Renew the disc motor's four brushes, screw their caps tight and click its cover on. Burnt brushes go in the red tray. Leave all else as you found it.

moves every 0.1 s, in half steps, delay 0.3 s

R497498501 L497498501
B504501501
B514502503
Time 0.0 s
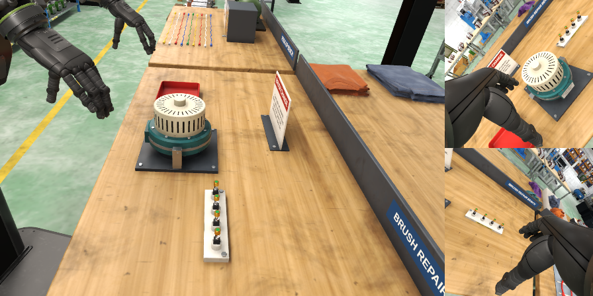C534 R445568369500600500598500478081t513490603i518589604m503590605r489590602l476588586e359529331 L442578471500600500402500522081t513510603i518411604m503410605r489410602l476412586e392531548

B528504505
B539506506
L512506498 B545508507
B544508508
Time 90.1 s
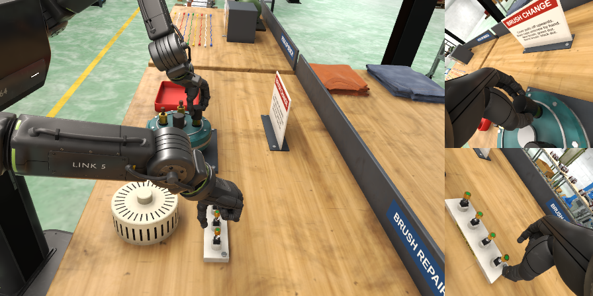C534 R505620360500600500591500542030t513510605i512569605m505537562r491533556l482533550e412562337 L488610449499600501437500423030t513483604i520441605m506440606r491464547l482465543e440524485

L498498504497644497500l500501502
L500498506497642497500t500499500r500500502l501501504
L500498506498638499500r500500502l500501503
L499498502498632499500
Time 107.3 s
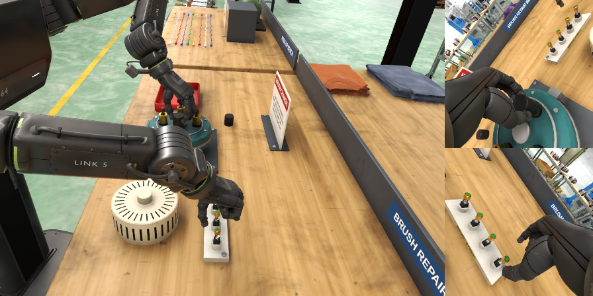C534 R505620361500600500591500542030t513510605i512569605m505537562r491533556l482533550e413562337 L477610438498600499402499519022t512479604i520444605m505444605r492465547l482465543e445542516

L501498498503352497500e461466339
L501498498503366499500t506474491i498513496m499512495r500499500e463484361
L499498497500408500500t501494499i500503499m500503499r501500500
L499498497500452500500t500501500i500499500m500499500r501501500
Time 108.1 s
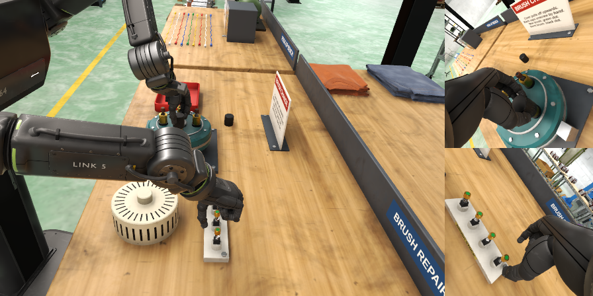C534 R505620360500600500591500542030t513510605i512569605m505537562r491533556l482533550e413562337 L478610437500600500459500409026t510481605i520443605m505442606r492465547l482465543e438525473

L495498502501630503500t501505500i500496500m500494499r500502503l501502503e511486598
L494498504501640503500t501502500m500496500r500501505l500501503e525508627
L495500502500644500500m500500501l501502503e535538655
L495500502498644499500t500499500m500502500r500500502l500501504e534564668
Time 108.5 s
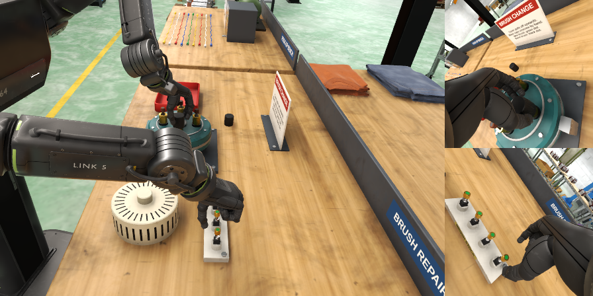C534 R505620360500600500591500542030t513510605i512569605m505537562r491533556l482533550e413562337 L478610437500600500431500428034t512484604i520438605m505438605r492465548l482465543e438523476

L497500503498644499500r500500502
L498498504498642499500e506572646
L498498506498638499500r500500502l500500501
L498498504498632499500l500500501
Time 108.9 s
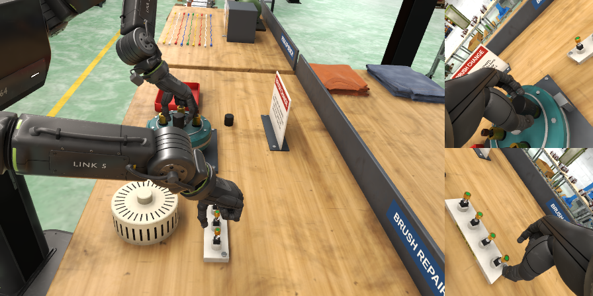C534 R505620360500600500591500542030t513510605i512569605m505537562r491533556l482533550e413562337 L477610437499600501400499502036t513485604i520437605m505437605r492466552l482467548e442527499

L501498503498624499500r500500502e499550560
L504498500496616498500e513592551
L504498500497616501500e523626538
L503500503497626503500
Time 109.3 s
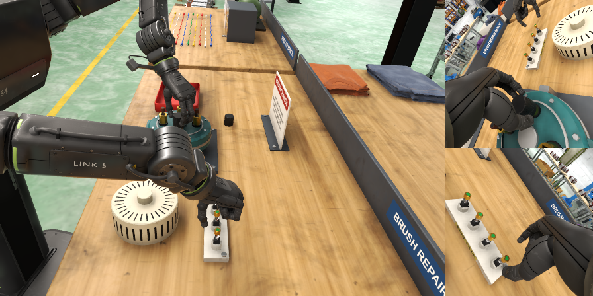C534 R505620360500600500591500542030t513510605i512569605m505537562r491533556l482533550e413562337 L477610437499600502431498572036t513485604i520437605m505437605r492466554l482467550e442536519

L498500504497636503500t500496500i500504500m500504500
L497498503495644502500t500495500m500505500
L494498500495630502500i500505500m500505500
L494498498497588501500t500496500m500503500
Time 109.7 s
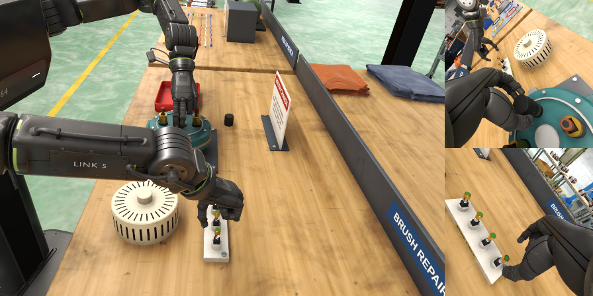C534 R505620360500600500591500542030t513510605i512569605m505537562r491533556l482533550e413562337 L477610437500600503482497598036t513485604i520437605m505437605r492466556l482467550e445552526

L496498498497526501500t500494499i499503499m500503499r500500499e507502479
L497498501500454500500t502479494i499509498m500509497r500500498l501500498
L497498503501400498500t503466486i498515495m499514494r500500497
L497498503501368498500t504465484i498517494m499515493
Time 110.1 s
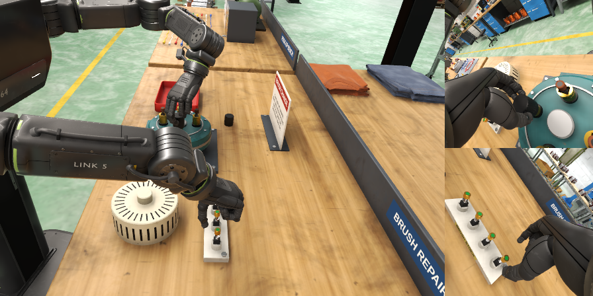C534 R505620360500600500591500542030t513510605i512569605m505537562r491533556l482533550e412562337 L477610437500600500555500584027t513481605i520442605m505443605r492466556l482467550e450564517

L496498500498360499500i498519494m499517493r500500498l500500498e468428550
L496498498496364498500t504469487i498518495m500516494r500500498
L494498498497370501500t504475490i498514496m501512495r500500498l500500498e485430500
L494498498498368499500t504481494i497510497m501508497r500500498l501499498
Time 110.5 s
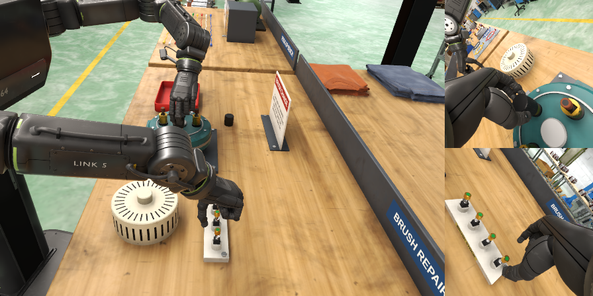C534 R505620360500600500591500542030t513510605i512569605m505537562r491533556l482533550e412562337 L477610438500600502504498600022t512478604i520443605m504444604r492466553l483467548e447559524

L496498498498362499500t505486496i498507498m501506498r500500498
L497498497497356497500t505490498i498505499m501505499r500500498l500500498
L497498497498354495500t505493499i499504499m501503499r499499498l500500498e524460397
L497498497500354496500t505495499i499503499e511426359
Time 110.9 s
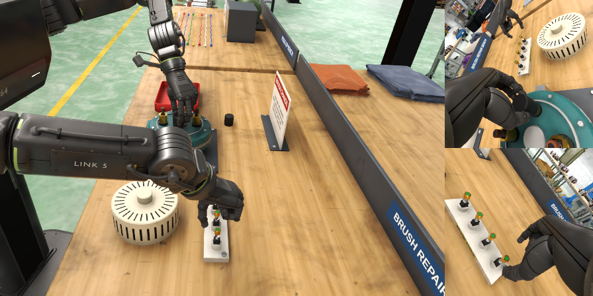C534 R505620360500600500591500542030t513510605i512569605m505537562r491533556l482533550e413562337 L477610438498600502434498575023t510478604i521443605m504444605r492467550l483467545e443547526

L497498497502354496500t505495499m500502499l500499500e490398331
L497498497503354497500t505494499i499504499m500504499r500499501l500499501e471398316
L498496499505352498500t504487497i498507499m500507498e461422319
L497496501503352497500t503477493i498512497m500513496e456450330
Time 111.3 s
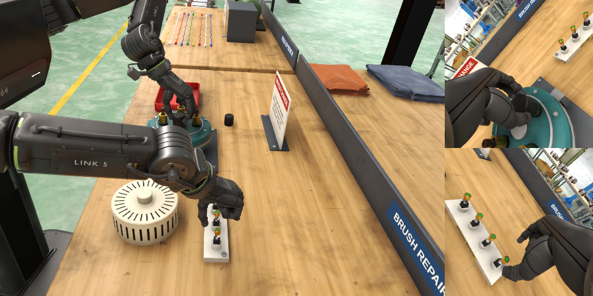C534 R505620361500600500591500542030t513510605i512569605m505537562r491533556l482533550e413562337 L477610438498600499400498502025t511480604i520443605m505443605r492466548l482466543e446541512

L497496501503360497500t503478493i498511497m500512496e460478353
L498496499501400498500t500493499i500503499m500503499e472494397
L498496499501452498500t499501500i500499500m500499500
L498496499500526500500t499502500i500498500m500498500e501496509
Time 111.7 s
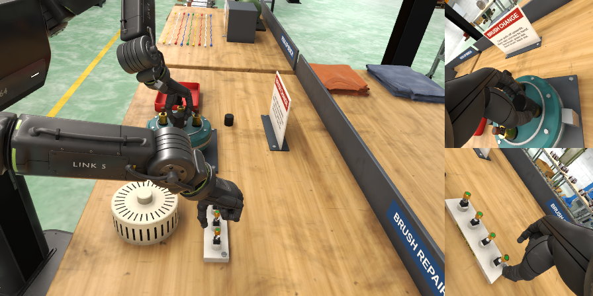C534 R505620360500600500591500542030t513510605i512569605m505537562r491533556l482533550e413562337 L477610437499600500431499427023t514479604i520443605m505443605r492465549l482466544e441526484

L499496502500584500500t500503500i500498500m500498500
L497498501500624500500t501503500i500498500m500498500e509484588
L497498503500640500500t501503500i500498500m500498500e523504622
L495498502500644500500i500498500m500498500r500501501e532530648
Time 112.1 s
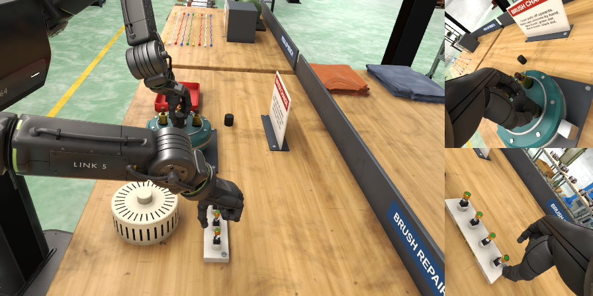C534 R505620360500600500591500542030t513510605i512569605m505537562r491533556l482533550e413562337 L477610437500600500453500412027t513480604i520441605m505441605r492465549l482466544e438524473

L497498501498646499500t499502500i500498500r500500502l500501502e536560669
L499500502498646499500m500499500r500500502l500501503
L498498504498644499500i500499500r500500502l500501502e509574649
L498498504498640499500l500500501
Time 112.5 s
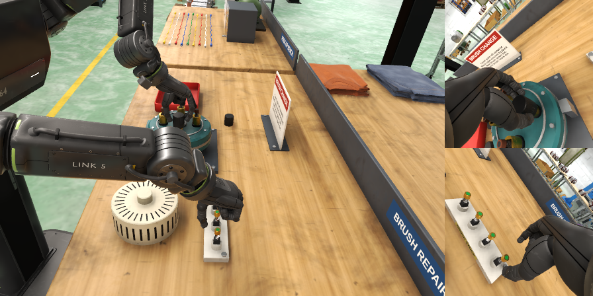C534 R505620360500600500591500542030t513510605i512569605m505537562r491533556l482533550e413562337 L477610437499600501406499466032t514483604i520439605m505438605r492465550l482466545e440524491

L498500506498634499500r500500502l500500501
L500498504498626499500e497550564
L502498501496620498500r500500502l500500501e510584554
L503498499496620498500r500500502l500500501e522622542
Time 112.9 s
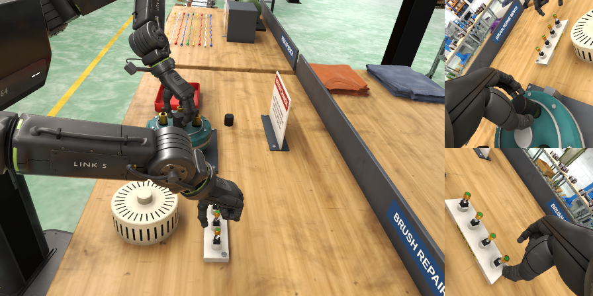C534 R505620360500600500591500542030t513510605i512569605m505537562r491533556l482533550e413562337 L477610437499600501411498546035t513484604i520437605m505437605r492466552l482467547e442534515

L502500501496628500500l500500501
L500500504497636503500t500496500i500504500m500504500r500501501l501501502
L498498504497644503500t500495500i500505500m500505500
L496496498495634502500t500495500i500505500m500505500
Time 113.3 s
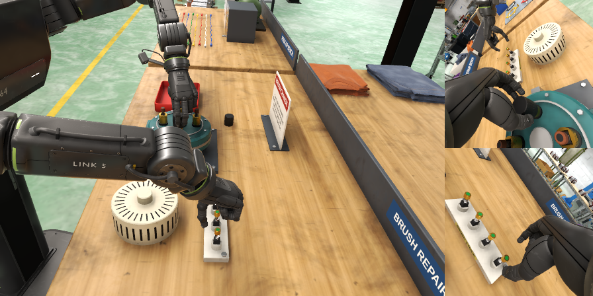C534 R505620360500600500591500542030t513510605i512569605m505537562r491533556l482533550e413562337 L477610437501600502471498596035t513484604i520437605m505437605r492466555l482467548e443546525

L494498498495592502500t500499500i500501500m500501500
L494498498497548501500t501489498i499505499m500505498r500500499l500499499
Lt502475491i498512496m500511495r500500498l500500498
Lt503464484i498517494m499516493r500500497
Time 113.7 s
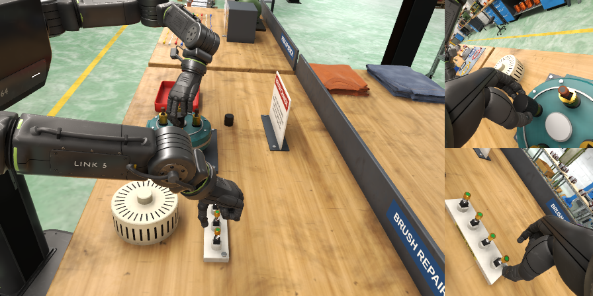C534 R505620360500600500591500542030t513510605i512569605m505537562r491533556l482533550e413562337 L478610438500600501539499592027t513480604i520441605m505441606r492466555l482468550e449562519

Lm499514494l501500498
L496498498501498498500t503467485i498517494m500516493r500500498l501499498
L498498499501466498500t503470488i498515496m501513495r500500498e494488519
L498498499501420498500t502476492i498511497m501510497r500500498l500500498
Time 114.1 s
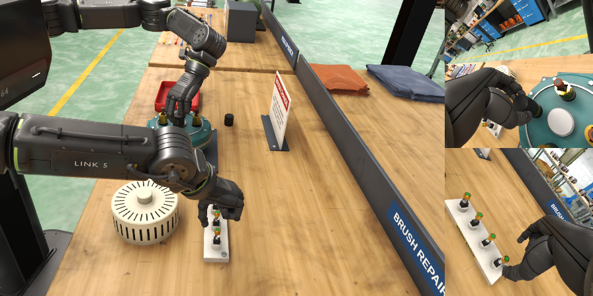C534 R505620360500600500591500542030t513510605i512569605m505537562r491533556l482533550e412562337 L477610437499600500558501582023t513478604i520443605m504444604r492467553l482468548e450564515

L497498501501380498500t502482495i498508498m500507498r500500498l500500498
L497500501501362498500t501487497i498506499m499505499r500500498e467438564
L497500501498362499500t501491498i499504499m499503499r500500498l500500498
L496498500498366499500t501493498i499503499m500502499r500499498l500499498
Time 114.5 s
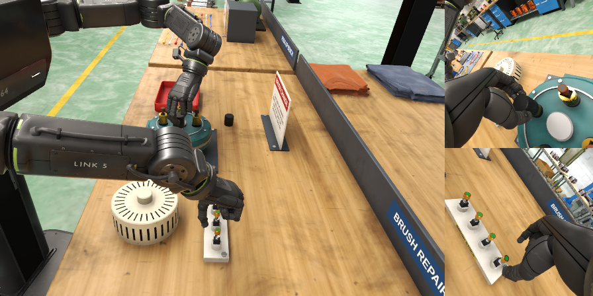C534 R505620360500600500591500542030t513510605i512569605m505537562r491533556l482533550e412562337 L477610437500600501536499593023t513479604i521443605m506444605r492467551l483467546e449562519

L496500500497370501500t501495499i500502500l500499499e489444495
L496498498496366498500t501493499i499503500r499498500l500499501
L498498499496358498500t502487497i499507498m500507498
L499496497497354497500t504478493i498511496m499511496e523470419
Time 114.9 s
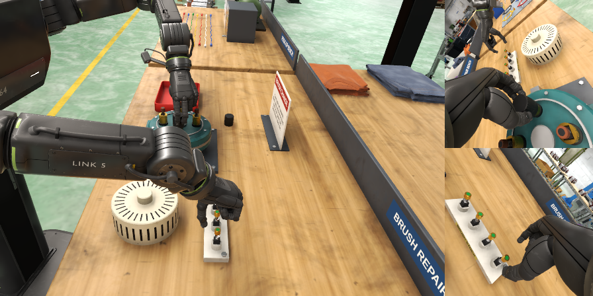C534 R505620360500600500591500542030t513510605i512569605m505537562r491533556l482533550e413562337 L477610438500600502459498591025t513480604i520443605m505443605r492466548l482466544e444551527

L499496497499352497500t504476492i498513496m499513496l500500499e519440382
L499496497502354496500r500499499e503408347
L498496499503354497500t504475492e482394326
L497496501503352497500t504477492i499511497m500511496r500499499e465408319
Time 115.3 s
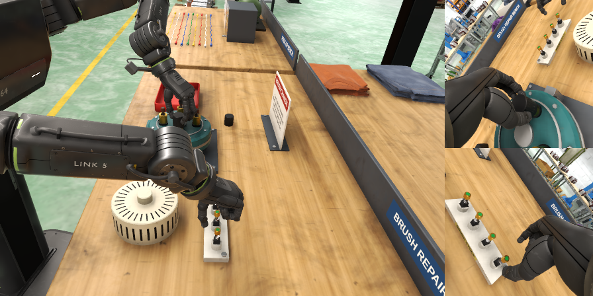C534 R505620360500600500591500542030t513510605i512569605m505537562r491533556l482533550e413562337 L477610437498600500410498544024t512479604i520443605m505443605r491465549l482465545e445545520

L497496501503352497500t504481494i499509498m501509497r500500499l500499499e457432324
L497496501503352497500t503485496i499507498m501507498e457464339
L498496499503374499500t501492498i499504499m500504499e464486368
L498496499501416498500t499499500i500501500m499501500l500501501
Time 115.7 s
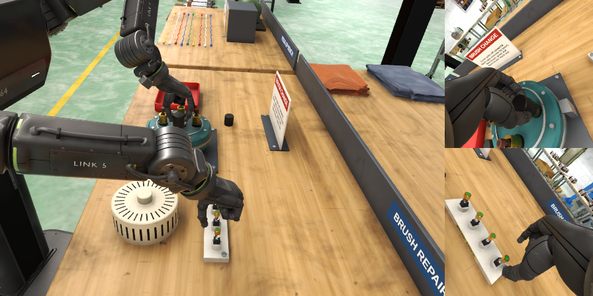C534 R505620360500600500591500542030t513510605i512569605m505537562r491533556l482533550e413562337 L477610437499600499407498464023t512479604i520443605m504443605r491464548l482466543e444530495

L498496499500478500500t499500500i500499500m499499500r500500501
L497498501500546500500t501501500i500499500m500499500e501490524
L496498500499598502500t501501500i500498500m500499500
L496500500499626502500t501502500i500497500m500498500e515492599
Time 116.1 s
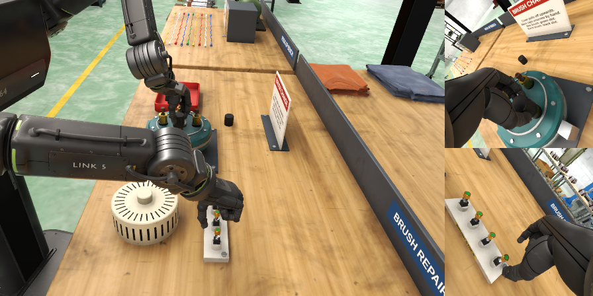C534 R505620360500600500591500542030t513510605i512569605m505537562r491533556l482533550e413562337 L477610437500600500457500410026t511480605i520443605m504442605r491464547l481465543e438525473

L495498502500634500500t500505500i500496500m500496500r500500501l501500501e524510625
L495498502500636500500t500504500m501497500l500500503e531534643
L496498500498638499500t500502500i500498500m501498500r500502503e531558658
L497500501498638499500r500501503l500501502
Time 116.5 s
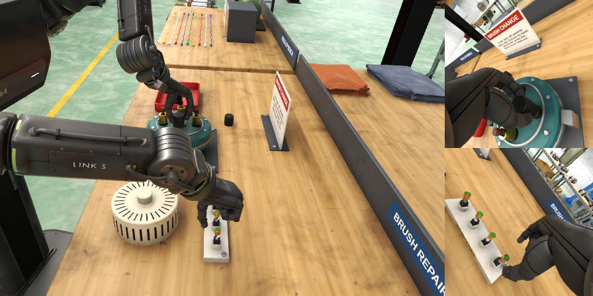C534 R505620360500600500591500542030t513510605i512569605m505537562r491533556l482533550e413562337 L478610437500600500424500435029t512482605i520441605m504441605r491464548l481466544e438522481

L498500504498638499500l501500501e510572643
L498498504500638500500r500500502l501501503
L498500506500634500500
L499498502498626499500r500500502e497550564
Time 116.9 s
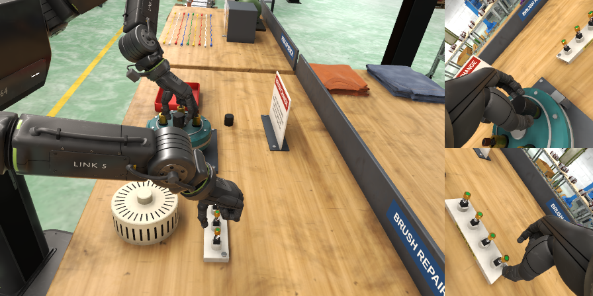C534 R505620360500600500591500542030t513510605i512569605m505537562r491533556l482533550e413562337 L477610437499600500402499518036t512485605i520437605m505437606r492465551l481466547e442529505

L503496499496620498500e511588557
L503496499496622500500r500500502l500500501
L503498503497630501500
L500500504497636503500
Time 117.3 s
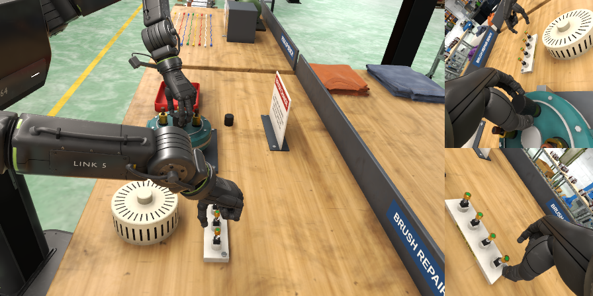C534 R505620360500600500591500542030t513510605i512569605m505537562r491533556l482533550e413562337 L477610437500600502441498581036t512485605i520437605m505437606r492465553l482467549e442537521

L497498501497638503500t500496500i500503500m500503500r500501501
L496498498495640502500t500494500i500505500m500505500e537556418
L494498498497632503500i500505500m500505500
L494498498497594501500i500501500m500501500
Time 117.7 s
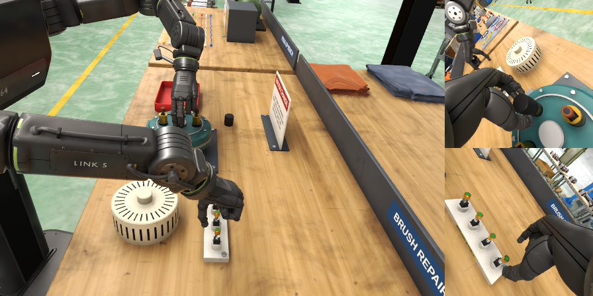C534 R505620360500600500591500542030t513510605i512569605m505537562r491533556l482533550e413562337 L478610438501600503500497600036t512485605i520437605m505437606r492465555l482467550e446554525

L496498498497544501500t501490498i499505499m500504498r500500498l501500499
L497498501500472500500t502480494i499509497m500508496l501500498e495492517
L497498501501414498500t502474490i499512496m500511495r500500497
L497498503503374499500t502475491m500509497l501500498e469460585
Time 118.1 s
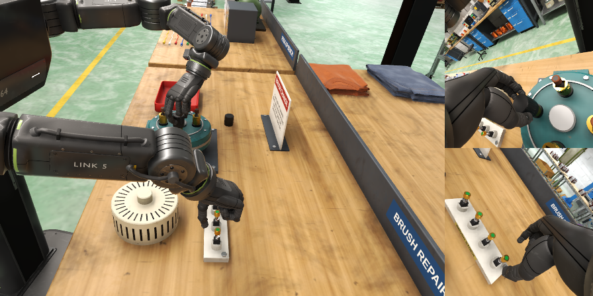C534 R505620360500600500591500542030t513510605i512569605m505537562r491533556l482533550e413562337 L477610437500600500570500572027t513481605i520441605m505442605r492466556l482467550e451562512

L497498501500362500500t503474491i498513497m499511497r500500498l500500498
L497496501498364499500r500500498l500500498e464422554
L496498498496370498500t504476491r500500498l500500498
L496498498496378498500t503481494i499509497m500508497r500500498
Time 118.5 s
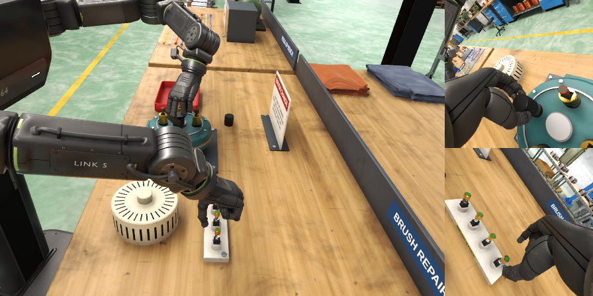C534 R505620360500600500591500542030t513510605i512569605m505537562r491533556l482533550e412562337 L477610437500600502531498595023t512478604i520443605m505443604r492466553l483467548e449559519

L494498500497382501500t502485496i499507498m501505498r500500498l500499498e485432483
L496498498497382501500t502489497i499505499m501503499r500500498
L496498498498372499500t503492498i499503499m500502499r500499498l500499498
L499496497499362497500t505494499
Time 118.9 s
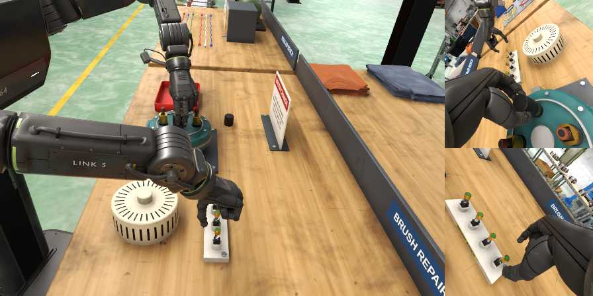C534 R505620360500600500591500542030t513510605i512569605m505537562r491533556l482533550e413562337 L477610437500600501458499591023t512479604i520443605m505444605r492467550l482467546e443545525

L499496497500356496500t505491498i499504499m500504499e523474399
L499496497499354497500t505484496i499509498m500508498r500499500e514456369
L497498497501354498500t505475491i499512496m500511496e495432342
L497498497503352499500t505473491i499513497m500511496e477428328
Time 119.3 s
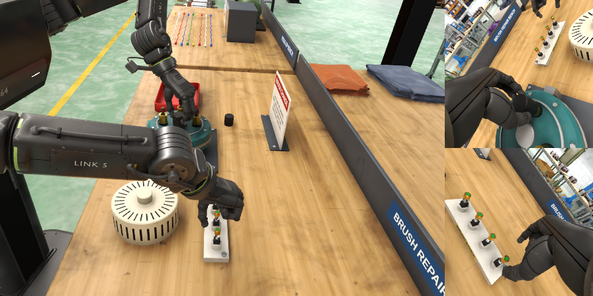C534 R505620360500600500591500542030t513510605i512569605m505537562r491533556l482533550e413562337 L477610438498600500408498540025t512480604i520442605m505443605r492466548l482466543e443539519

L496496498505352498500m500511496r499499499l500499500e464440327
L498496499503352497500i498512497e461466339
L498498499503352499500t506477492i498510497m499510497e457486348
L498498499502364501500t504486496i499506498m500506498e453496359
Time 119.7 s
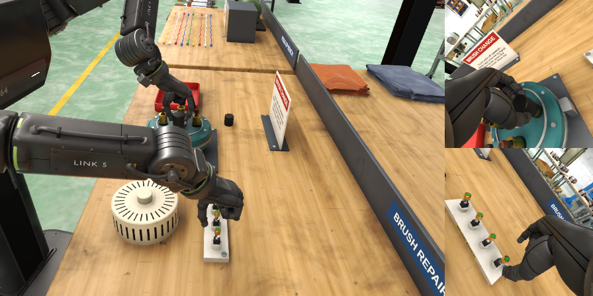C534 R505620360500600500591500542030t513510605i512569605m505537562r491533556l482533550e413562337 L477610438499600499409498460023t511479604i520444605m505444604r492465548l482466543e444529497

L497496497500404500500t501495499i500502499m500502499e463502396
L497496497500458500500t499500500i500499500m501499500
L498498499500532500500t501501500i500499500m500499500e506498518
L497498501499590502500t501502500i500498500m500499500e524494573
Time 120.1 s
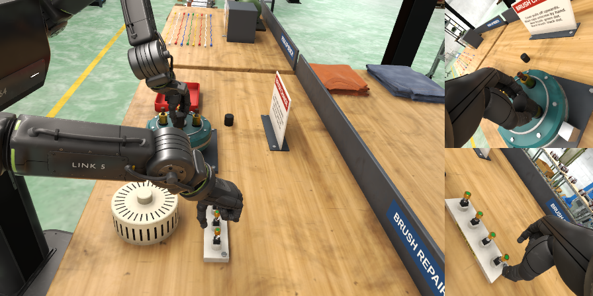C534 R505620360500600500591500542030t513510605i512569605m505537562r491533556l482533550e413562337 L477610438500600500466500406024t511480604i520444605m505444605r491464547l482465543e437524472

L496498498499626502500t501502500i500497500m500498500
L496498500499640502500t501505500i500495500m500495500r500500501l500501501e530496621
L496498500500644500500t501504500r501502503l501502503e530510636
L496498500498646499500t501502500m500498500r501502505l500501503e536534654
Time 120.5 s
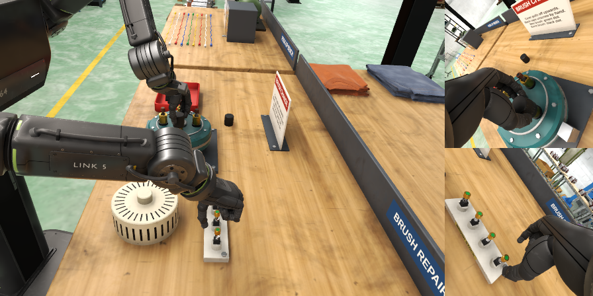C534 R505620360500600500591500542030t513510605i512569605m505537562r491533556l482533550e413562337 L478610438500600501458501409028t511482604i520442605m505442605r491464547l482465543e436523470

L496498498498646499500t501500500r500500504l501502503e533558665
L497498501498646499500r500500502l501501503e523570663
L498500504498646499500t500499500r500500502e511576650
L500500506498644499500t500499500m500499500r500501502e501574626
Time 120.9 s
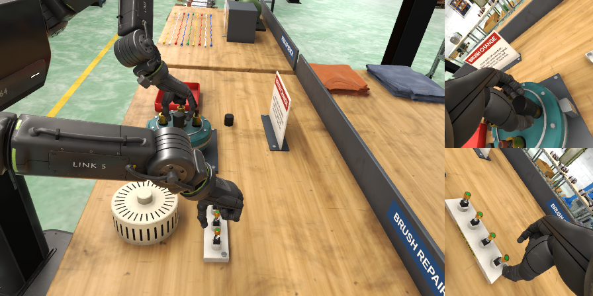C534 R505620360500600500591500542030t513510605i512569605m505537562r491533556l482533550e413562337 L477610437499600500402499478036t512486604i520437605m505437605r492466551l482466546e440523491

L500500504498634499500r500500502l500500501e498568597
L501498503498626499500r500500502l500500501
L502498501498620499500l500500501e512592548
L504498500496622498500e522618531
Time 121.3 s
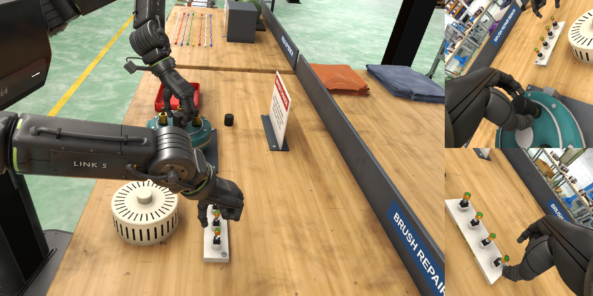C534 R505620360500600500591500542030t513510605i512569605m505537562r491533556l482533550e413562337 L477610437499600501413498549035t512485604i520437605m505437605r492466554l483467548e442534516

L501500503497626501500
L500500504497634503500
L497500501497642503500t500496500i500504500m500504500
L496498498497646503500t500495500m500505500e537542407
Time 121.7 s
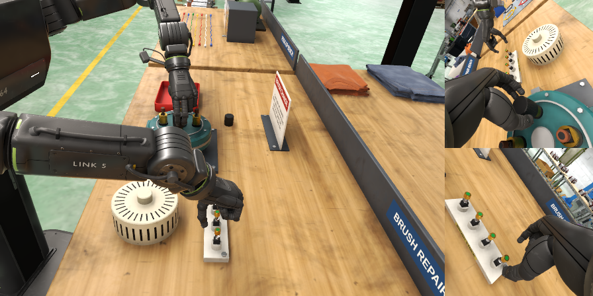C534 R505620360500600500591500542030t513510605i512569605m505537562r491533556l482533550e413562337 L477609437501600502475498597036t513485604i520437605m505436605r492466556l482468550e443547526

L494498498497630503500t500495500i500504500m500505500e532508397
L494496498497586501500t500499500i499500500m500501500
L496496498497544501500t501492498i499503499m500503499r500500499
Lt501482495i499508498m500507497r500500497l500500498
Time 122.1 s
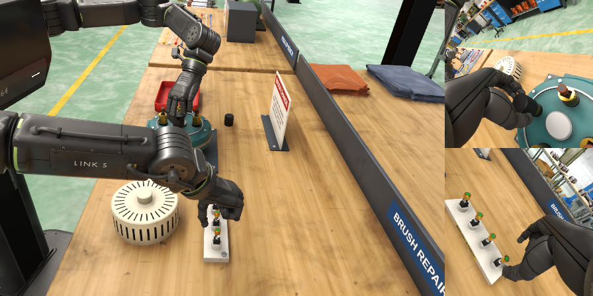C534 R505620360500600500591500542030t513510605i512569605m505537562r491533556l482533550e413562337 L477610438500600501551499586029t513481604i520440605m505440605r492466556l482468550e449562519

Lt502474491i499512497m499510496
Ll501500498
L496498500503496499500t502475491i499512497m500510496r500500498l501499498
L496498500503462499500r500500498e494490526
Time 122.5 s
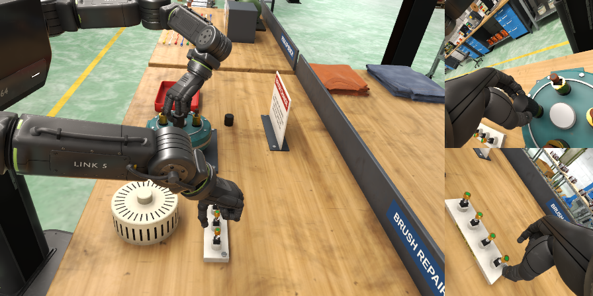C534 R505620360500600500591500542030t513510605i512569605m505537562r491533556l482533550e412562337 L477609437499600499573501568024t513479604i520442605m505443604r492466554l482467549e451561510

L497500501503416499500m500510497r500500498l500500498
L497498501501378498500i498511497r500500498l500500498e469460585
L497498501501362498500t503479493i498509498m499508498r500500498
L497498501498364499500t503482495i498508498m500506498r500500498l500499498e462420555
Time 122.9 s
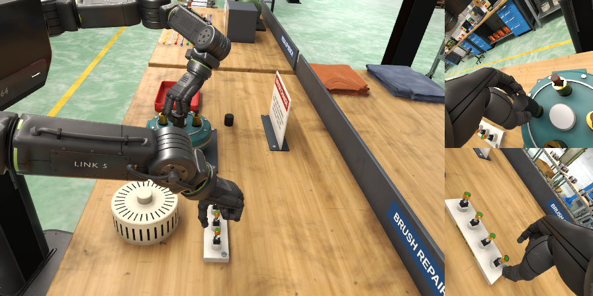C534 R505620360500600500591500542030t513510605i512569605m505537562r491533556l482533550e412562337 L477610437500600500566500575023t512479604i521443605m505444604r492466551l483467546e451560511

L498500499498372499500t503486496i499506498m500505498r500499498
L496498498496380498500t503488497i499505499m500504499
L496498498498388499500t502489497m500503499l500499499e476402470
L496498500497394501500t502484496i499507499m500505499r499499499e490448472
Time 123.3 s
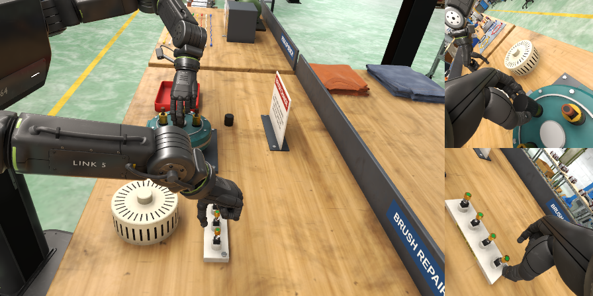C534 R505620360500600500591500542030t513510605i512569605m505537562r491533556l482533550e412562337 L477610438500600502505498600023t512479604i520443605m505443604r492466549l482467544e446552523

L496500498498388499500t504476492i498511497m500509497
L498498499499376497500t505475491i498512496m500511496
L499498497499362497500t506474491i498514496m500512496r500499499
L499498497499356497500t505475491e520480391
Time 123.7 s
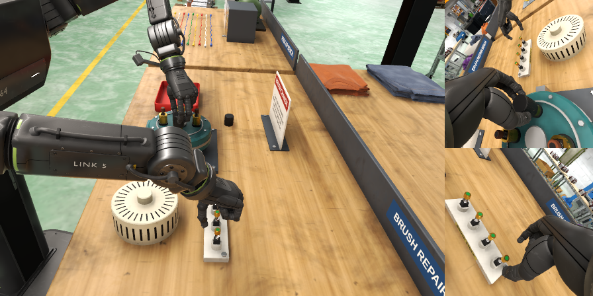C534 R505620360500600500591500542030t513510605i512569605m505537562r491533556l482533550e413562337 L477610438499600501437498578024t511479604i520443605m505443605r492465548l482465543e441536522

L499498497501354498500e511466366
L499498497501354498500t504478493i499511497m500509497e495454346
L499498497503352497500t504482495i499509498m500507498e481456338
L498498499503352499500t504486497i499506499m500505499e468464337
